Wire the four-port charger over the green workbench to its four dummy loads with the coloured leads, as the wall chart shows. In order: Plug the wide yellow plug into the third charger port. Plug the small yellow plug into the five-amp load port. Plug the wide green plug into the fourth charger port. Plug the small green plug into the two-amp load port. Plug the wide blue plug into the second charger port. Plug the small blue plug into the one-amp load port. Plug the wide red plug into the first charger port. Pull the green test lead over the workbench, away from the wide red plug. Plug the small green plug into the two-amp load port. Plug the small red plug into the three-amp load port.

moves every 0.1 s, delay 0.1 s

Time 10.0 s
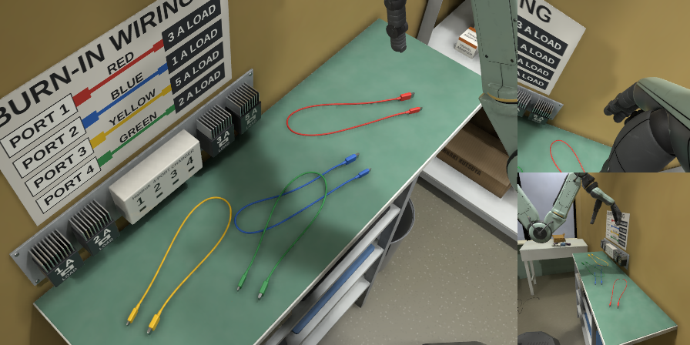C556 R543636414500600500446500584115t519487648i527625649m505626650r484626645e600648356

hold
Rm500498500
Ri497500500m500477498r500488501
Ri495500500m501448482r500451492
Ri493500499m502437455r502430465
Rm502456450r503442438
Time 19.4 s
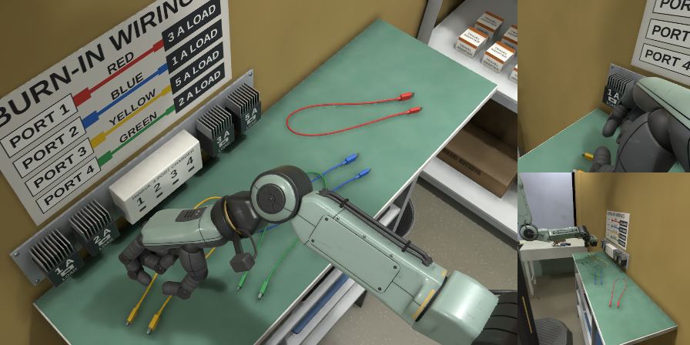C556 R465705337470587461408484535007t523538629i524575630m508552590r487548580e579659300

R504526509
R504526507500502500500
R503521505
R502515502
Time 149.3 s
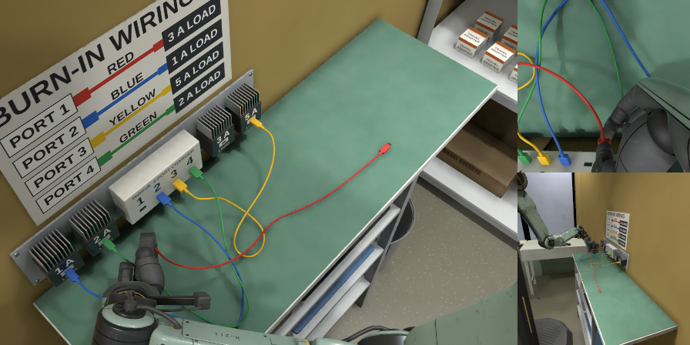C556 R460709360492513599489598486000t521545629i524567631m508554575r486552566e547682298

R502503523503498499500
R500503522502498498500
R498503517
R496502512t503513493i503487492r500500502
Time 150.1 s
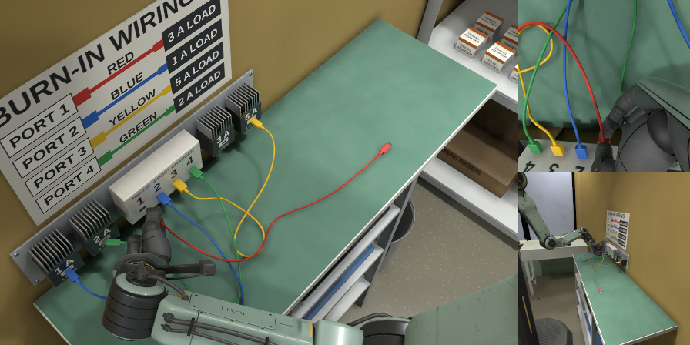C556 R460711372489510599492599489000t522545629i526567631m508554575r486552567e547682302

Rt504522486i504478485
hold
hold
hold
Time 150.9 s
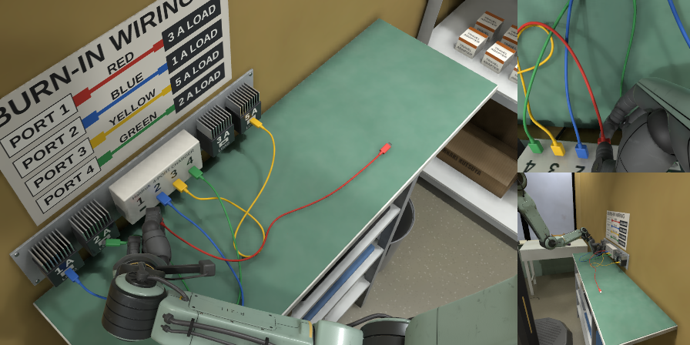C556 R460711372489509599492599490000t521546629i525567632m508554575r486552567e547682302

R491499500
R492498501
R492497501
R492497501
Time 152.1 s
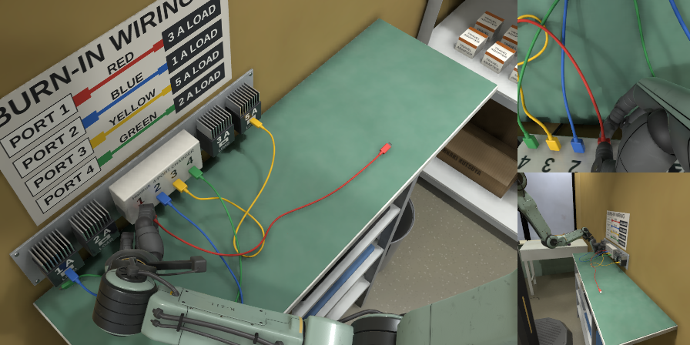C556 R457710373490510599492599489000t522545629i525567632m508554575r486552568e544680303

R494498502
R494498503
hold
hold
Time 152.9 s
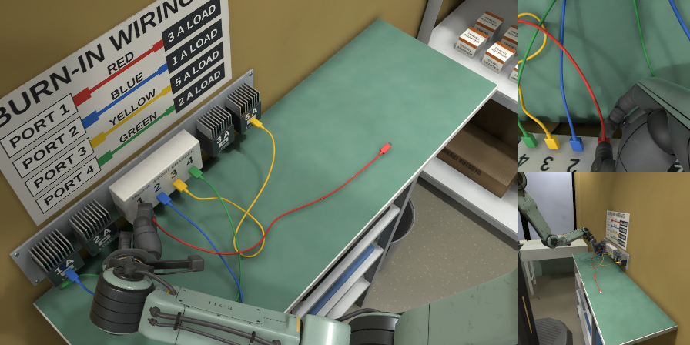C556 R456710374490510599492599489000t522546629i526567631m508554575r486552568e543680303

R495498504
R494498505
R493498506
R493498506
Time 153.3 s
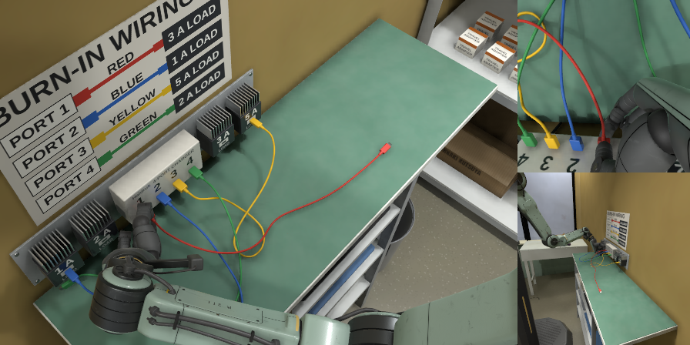C556 R456710374490510599492599489000t522546629i526567631m508554575r486552568e543680303

R494498505
R493497506
R492497506
R491498507
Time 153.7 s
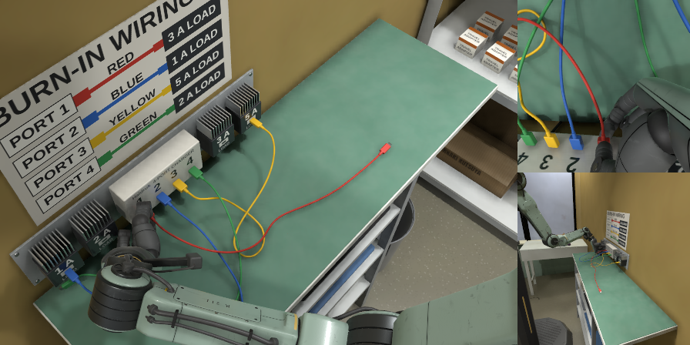C556 R456710374490510599492599489000t522546628i526567631m508554575r486552568e542679303

R491498507
hold
hold
hold
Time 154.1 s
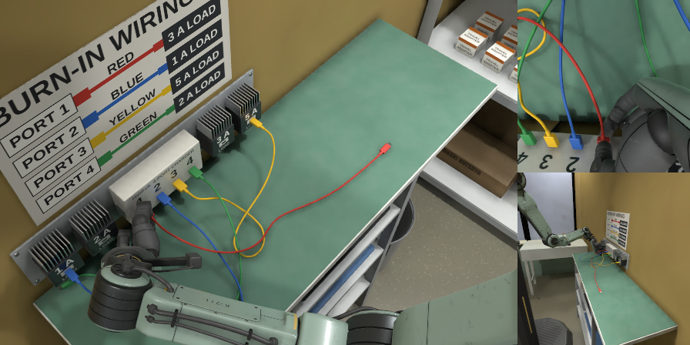C556 R456710375490510599492599489000t523545628i526567631m508554575r486552568e542679303

hold
R493499505
R495500503
R497500501
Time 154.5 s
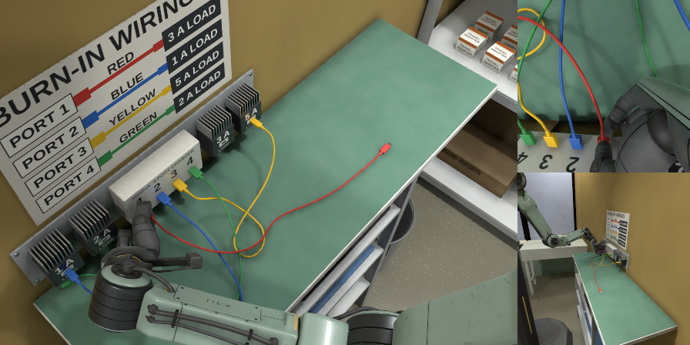C556 R456710375490510599492599489000t523545628i526567631m508554575r486552568e542679303

R498500500
R499500500
hold
hold
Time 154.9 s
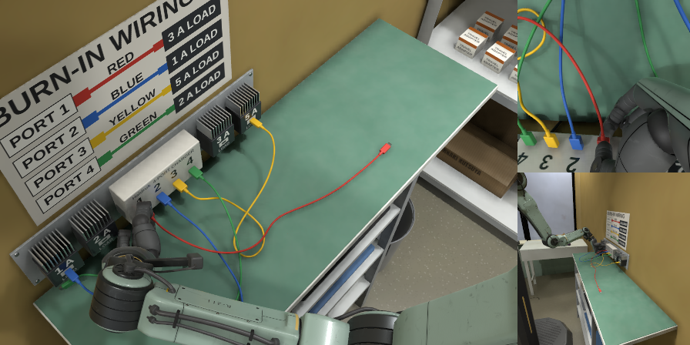C556 R456710374489510599491599489000t523545629i525567632m508554575r486552568e543680303

Rt501512494i501488493
Rt501500500i500499500
Rt501499500i501500500
Ri501501500
R498500500t499499500i500501500
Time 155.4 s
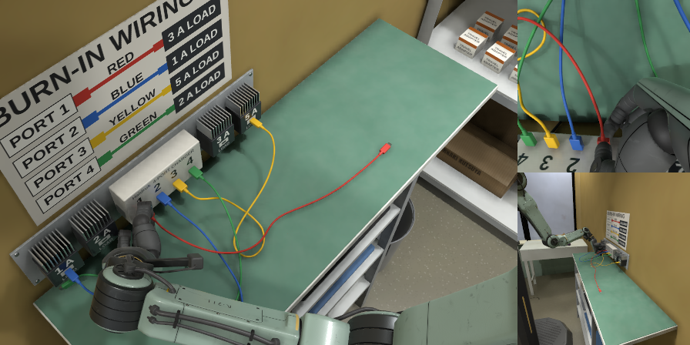C556 R456710374490510599491599489000t523544629i525568632m508554575r486552568e543680303

Ri500501500
Rt500495500i500505500m500500501r500500501
Rt500491501i499508499m500499506r500498505
Rt500494500i499506499m500499507r500497508
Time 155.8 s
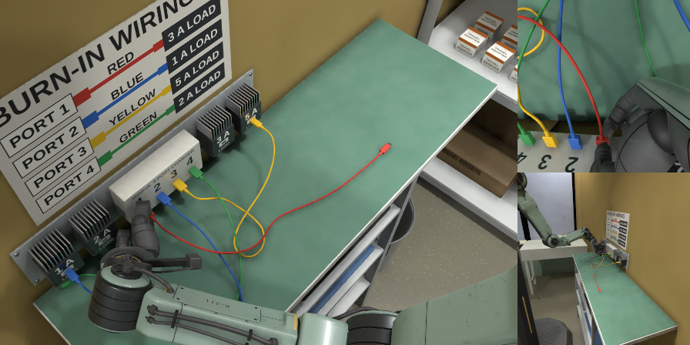C556 R455710374490510599491599490001t522542629i525570632m508554575r486552568e543680303

Rt500498500i499502499m500500507r500497508
Rt500501499m500500507r500499506
Rm500500506r500500503
R501500497m500500505r500500503
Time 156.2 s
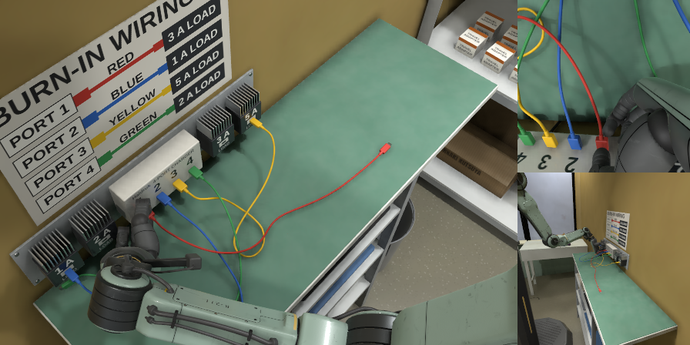C556 R455710374490510599491599489009t523537629i524576631m508553585r486548577e543680303

R501500493r500500503
R502500486m500500501r500500502
R505500478r501500500
R505500475r500500499
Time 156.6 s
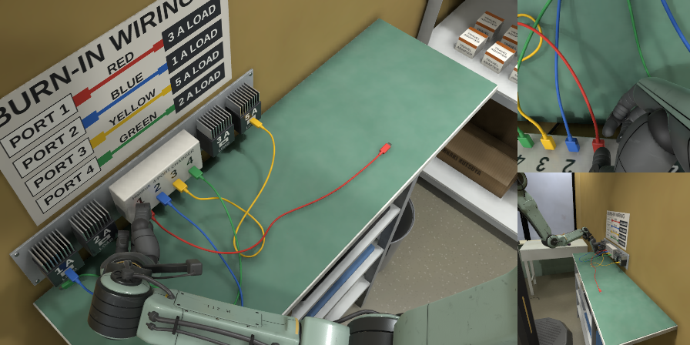C556 R456710371489510599491599489008t522537628i524576631m508553589r486548580e544680302

R501500475
R500500482
R500500492
hold
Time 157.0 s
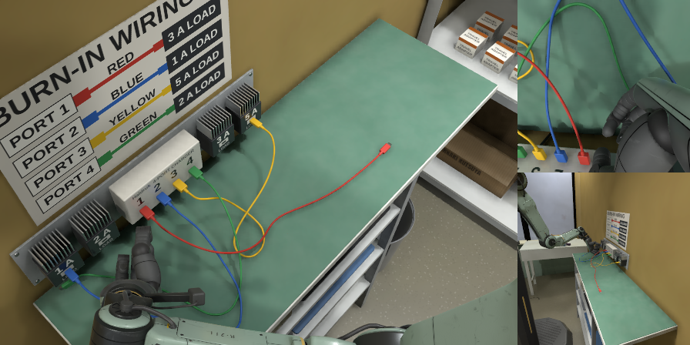C556 R457710361489510599491599489008t522537628i524576631m508553589r486548580e546681298

hold
R503490497499502502500
R506481493499504504500
R508478491499507507500
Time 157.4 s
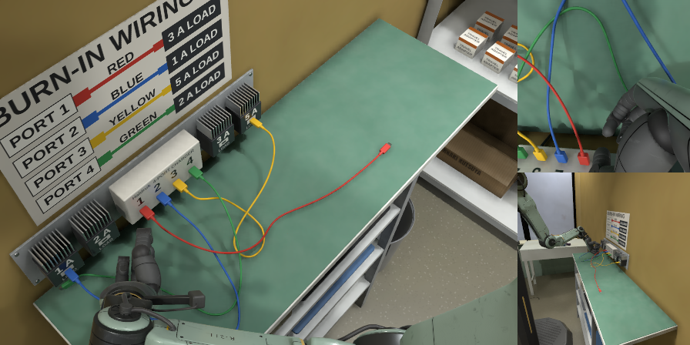C556 R458709360491510599490599489008t522537628i524576631m508553589r486548580e546681298

R508479492498511511500
R506483494498513513500
R504487495498513513500
R503490495498513512500
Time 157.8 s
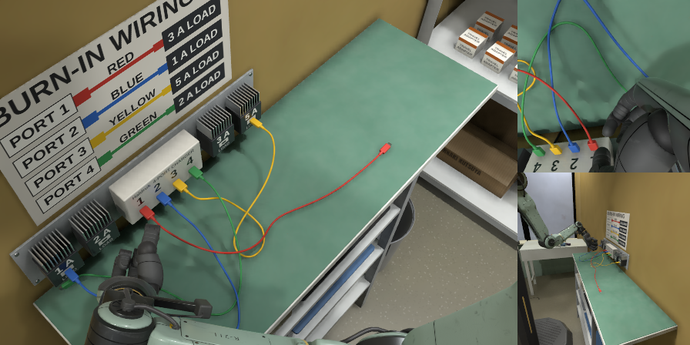C556 R461700356503513599473596489008t522537628i524576631m508553589r486548580e546682297

R503492496498513513500
R503493496498513513500
R503493497498513513500
R502494497498513513500
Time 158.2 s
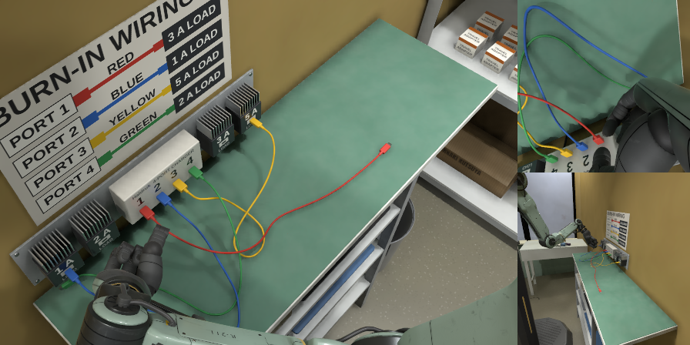C556 R464696354520519596453588492008t522537628i524576631m508553589r486548580e544681297

R502496498498513513500
R502497498498513513500
R502497498498513512500
R502497498498512512500
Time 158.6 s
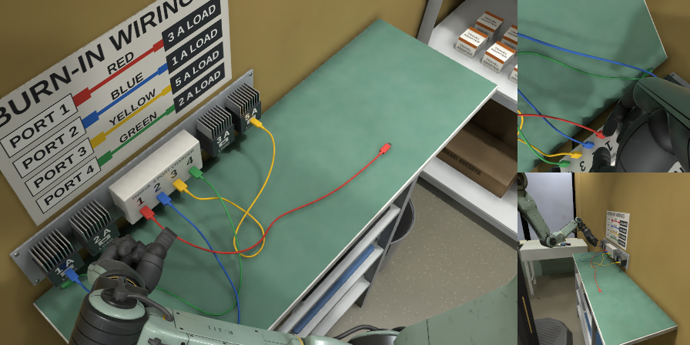C556 R465695353532526591437578500008t522537628i524576631m508553589r486548580e543680297

R502497498498512513500
R502498498498513513500
R501498498498513513500
R501498498498513513500
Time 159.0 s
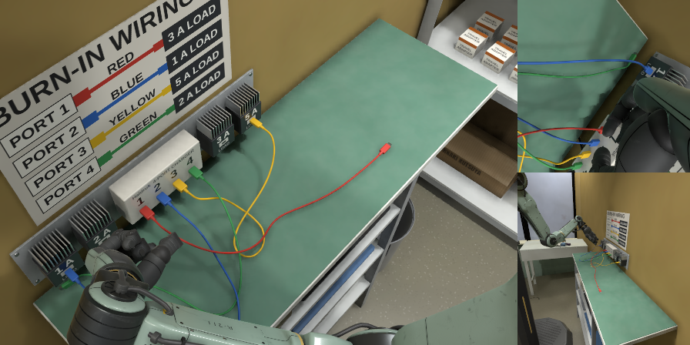C556 R467694352544539581423562513008t522537628i524576631m508553589r486548580e542680298

R502499498498513513500
R502499499498513513500
R502500499498513513500
R501500499498512512500
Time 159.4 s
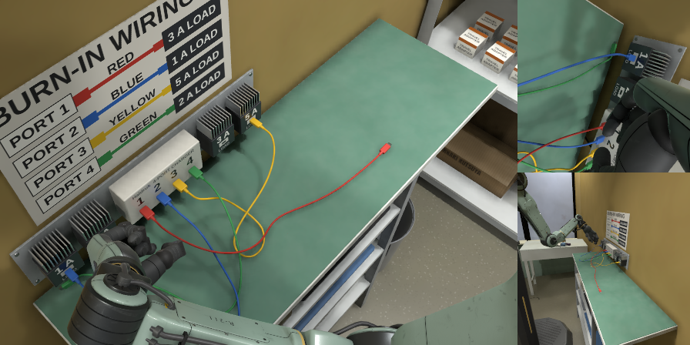C556 R468694350551551570416546527008t522537628i524576631m508553589r486548580e542680298

R501500499498512512500
R501500498499513513500
R502501498499513513500
R502501498498513513500
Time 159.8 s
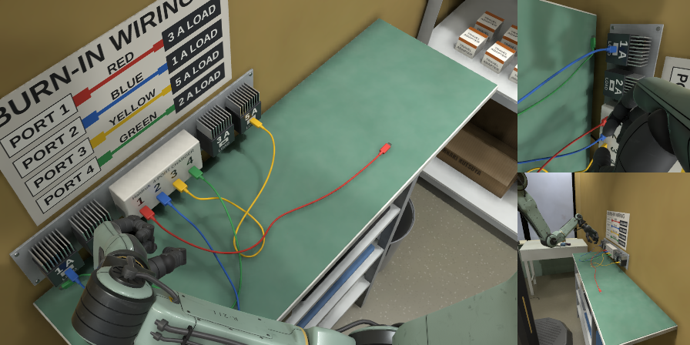C556 R468695349552563558415530543008t522537628i524576631m508553589r486548580e543680298

R502501499498513513500
R501501499498513512500
R501502499498513512500
R501502499499513513500
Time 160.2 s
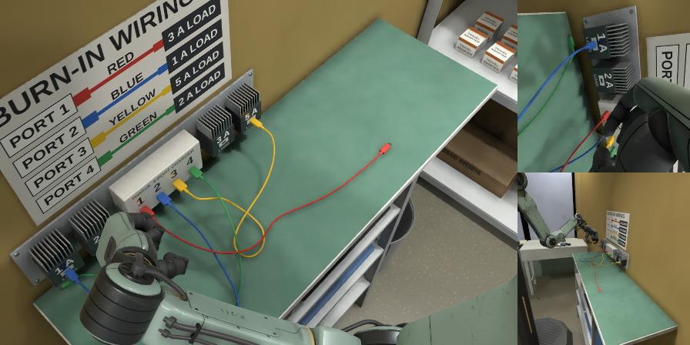C556 R469696348548575545421516559008t522537628i524576631m508553589r486548580e544681299

R501502499499513513500
R501502499499513513500
R501503499498513512500
R501504499498512512500
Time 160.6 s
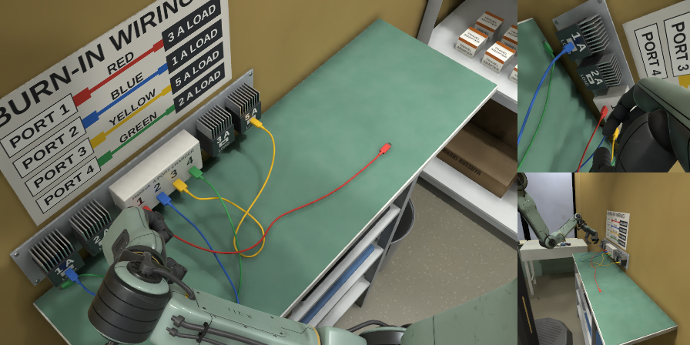C556 R469697347540585534433502574008t522537628i524576631m508553589r486548580e546682299

R501504499499512513500
R501503499499513513500
R501503499499513513500
R501505499499513512500
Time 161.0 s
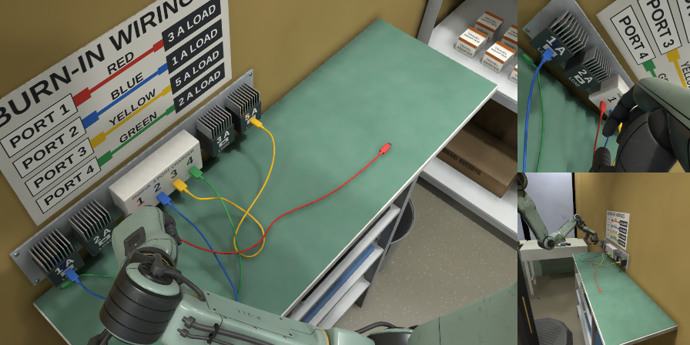C556 R469699346530592526447493584008t522537628i524576631m508553589r486548580e549683299

R501505499498513512500
R500505499498513513500
R500505499499513513500
R501505499499513512500
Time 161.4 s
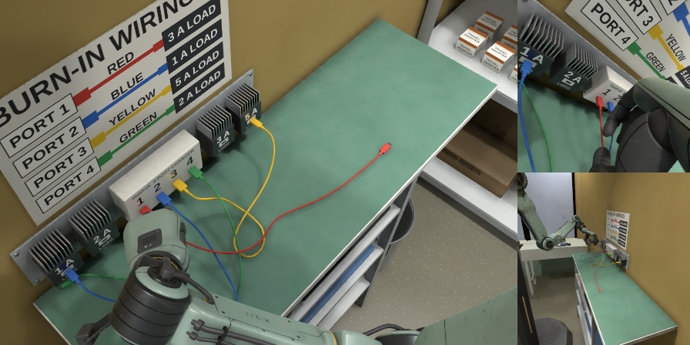C556 R468701346513598518470487595008t522537628i524576631m508553589r486548580e552684298

R501506499499513512500
R500507499499513513500
R500507499499513513500
R500507499499513512500
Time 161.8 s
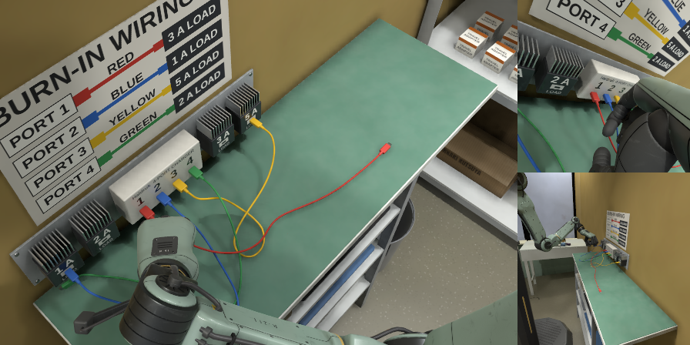C556 R468704345497599515493485599008t522537628i524576631m508553589r486548580e555685298

R499508499499513512500
R499509499498513513500
R499510500498513513500
R499511500499513512500
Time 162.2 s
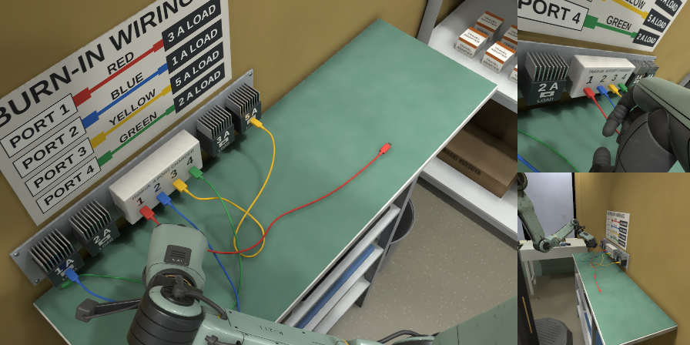C556 R467708345480597515516488598008t522537628i524576631m508553589r486548580e558686297

R498513500499513512500
R497515501499513512500
R497518501499512512500
R496520502500509509500
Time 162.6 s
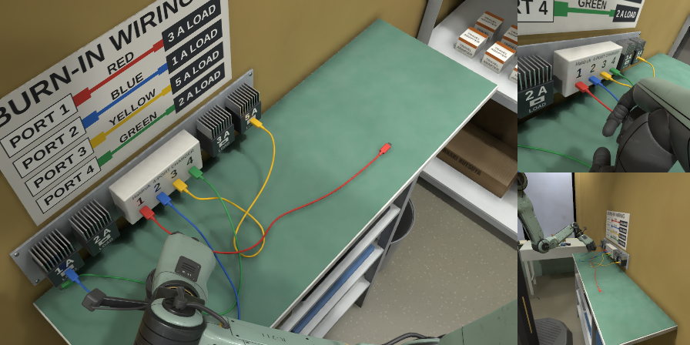C556 R465713345466592519537495593008t522537628i524576631m508553589r486548580e560686297

R496518503500506506500
R498511502
hold
hold
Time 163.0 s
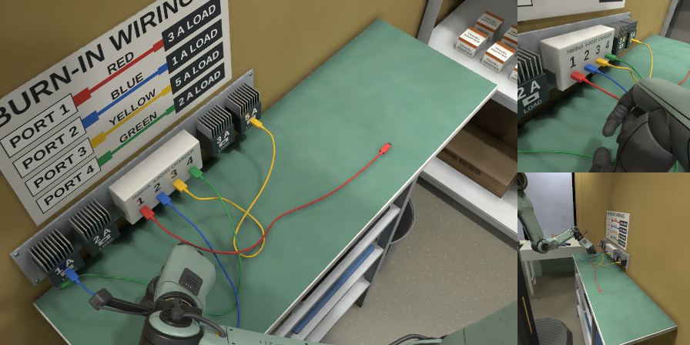C556 R463721346459588522547500588008t522537628i524576631m508553589r486548580e560686296

hold
R495503502
R490507504
R488508505
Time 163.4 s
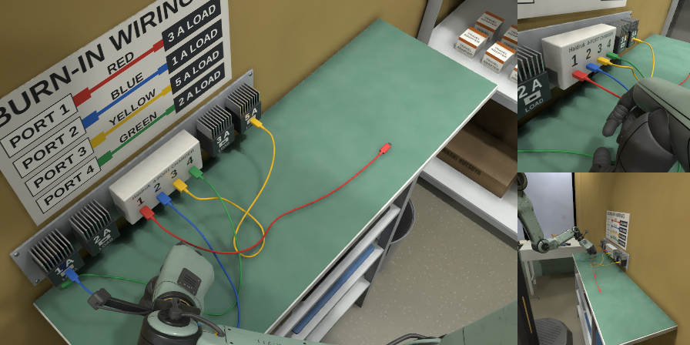C556 R462722347459588522547500589008t522537628i524576631m508553589r486548580e560686297

R487509505
R488511505
R489511504500500501500
R491513504
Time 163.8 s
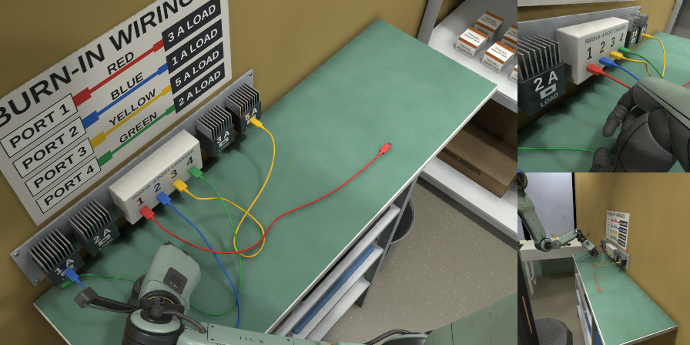C556 R456726349459588522547500589008t522537628i524576631m508553589r486548580e555685298

R492513503
R495511502
R498508501
hold
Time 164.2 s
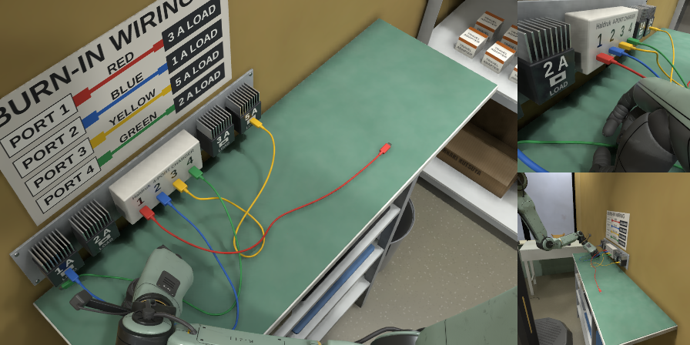C556 R453732350458588522547500588008t522537628i524576631m508553589r486548580e552684298

hold
R500502500i500498500
R500503500t500504500i500495500
Ri500495500
Ri500495500
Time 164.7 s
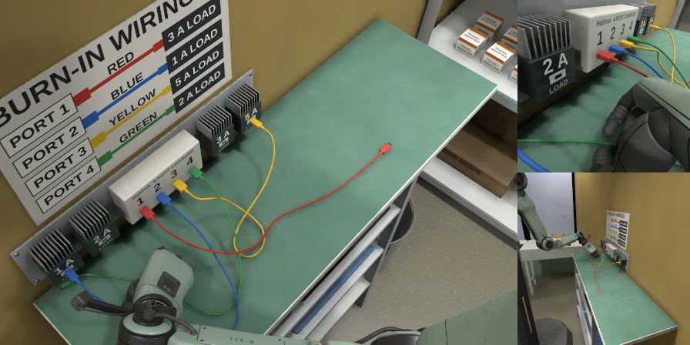C556 R453732350458588522547500589006t523538628i524574631m508553589r486548580e552684298

Rt499502500i500495500
Rt499502500i500495500
Rt499503500i500495500
Rt499503500i500495500
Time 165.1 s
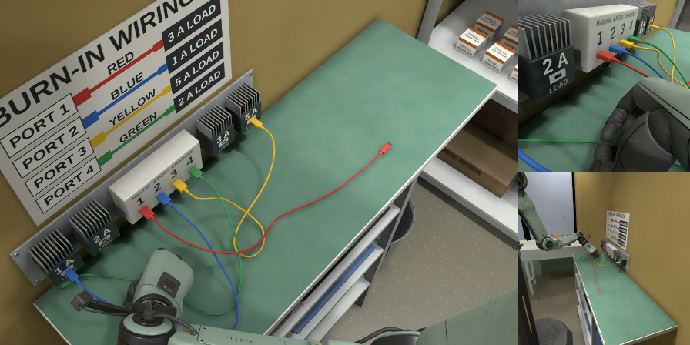C556 R453732350458588522547500589000t523542628i525567630m508553589r486548580e552684298

Rt499504501i500495500
R500502500i501496500
R500498500t500503501i501496499
R501494500t500504501
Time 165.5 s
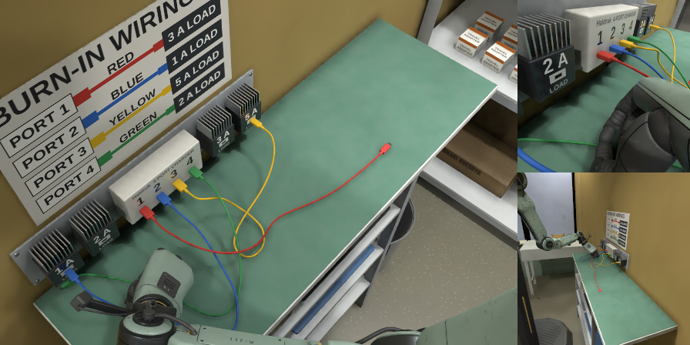C556 R453732350458588522547500589000t523545628i525562631m508553589r486548580e552684298

R505492500500501500500t500505500
R511492499500502500500t500506499
R518491497500504500500t500506499
R522489495500505500500t500506499
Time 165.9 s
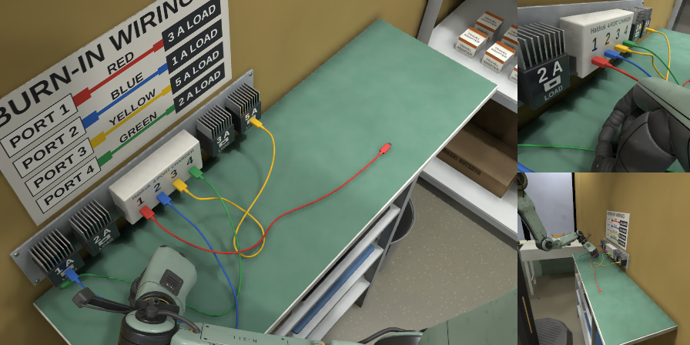C556 R456729350459588522548500588000t522548630i526562632m508553589r486548580e553684298

R524489493500505500500t500506499
R525491492500505500500t500503497i500496497
R525493491500505499500t501506496i501493496m500500497r500500497
R524494490500505499500t501502498i500498498
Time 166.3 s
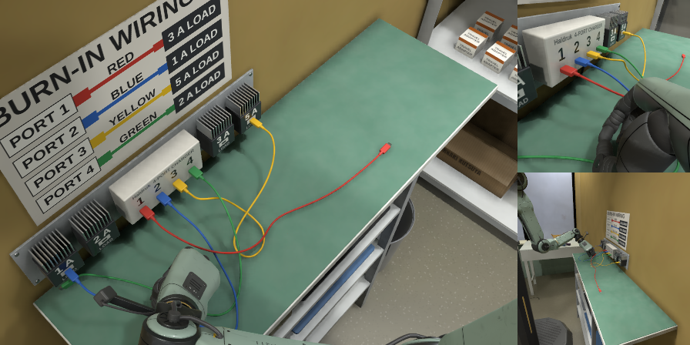C556 R465725348460588525554501584000t522549631i525563632m508553589r486548580e561687297

R524496489500505500500t501502498
R524497489500505500500
R524499488500505500500i501498498m500500499r500501499
R524501486500505499500m500500498r500501498
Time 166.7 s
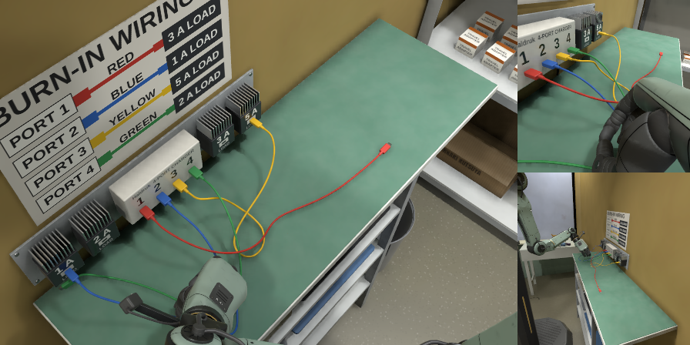C556 R478722343462588528560501580000t522549629i525563631m508553586r486548577e568688295

R524502485500505499500m500500497r500501498
R522503486500505500500r500500498
R517504488500503500500m500500498
R512503491500502499500i500498499r500500499
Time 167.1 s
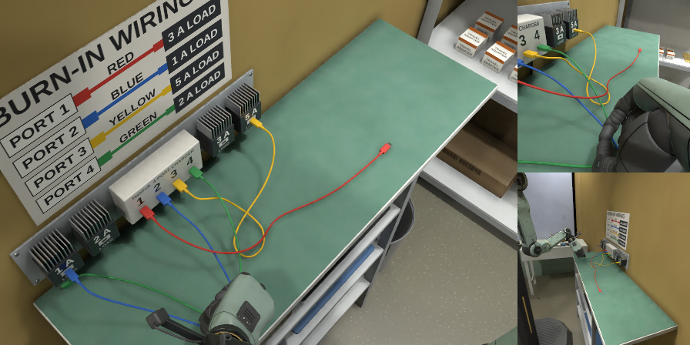C556 R488723337464588531566500575000t522549629i526564631m508553584r486549574e576689294

hold
R501500499
R500500500
Ri500499499
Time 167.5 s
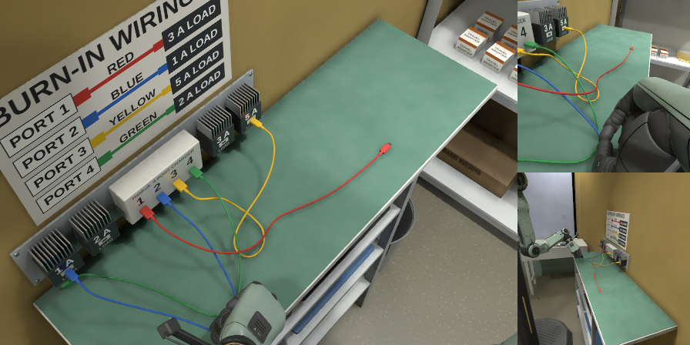C556 R492724334466588532568500574000t522549629i525564631m508553583r486549574e578690294

R499500501t500501499
R491500504t500498499i500502499m500500501r500500501
R482499508t500492500i500508500m500500503r500499504
R474499511499500499500t500489500i499511500r500499506
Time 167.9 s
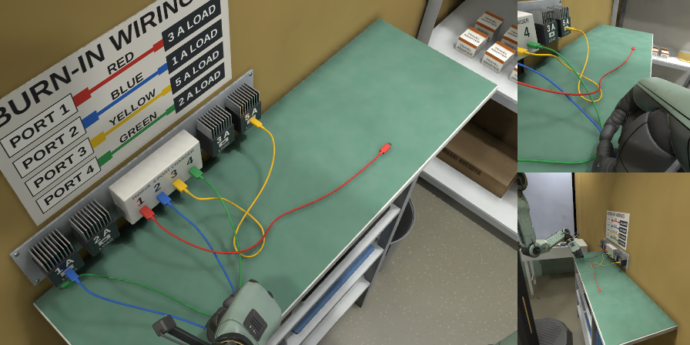C556 R489724336466588532568500574000t522547628i525565630m508553583r486549574e577689294

R468499513498500498500m500500506
R466500515497499497500t500496500
R466501515496498496500
R466502514494498494500i500499500
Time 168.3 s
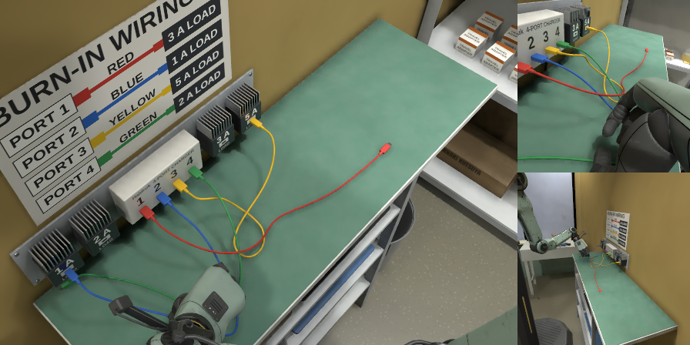C556 R475724342469591528567500574007t522538628i524575630m508553589r486548580e562687295

R468504513493497492500
R472506512492497491500t500501500
R476507510491497491500
R480506508491496491500
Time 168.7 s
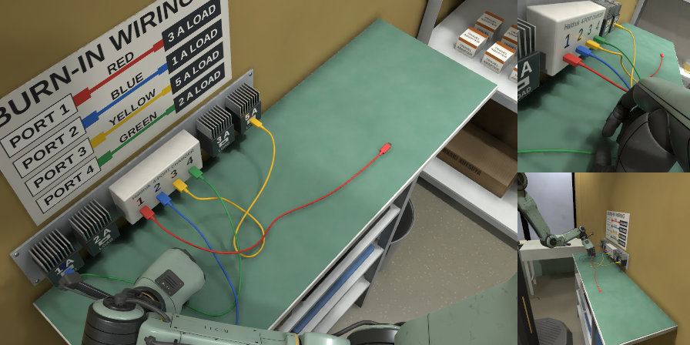C556 R463726346479596519565499576007t522538628i524574630m508553590r486548580e544680299

R485506507492496491500
R489505505494497493500
R493504503495498495500
R497505501
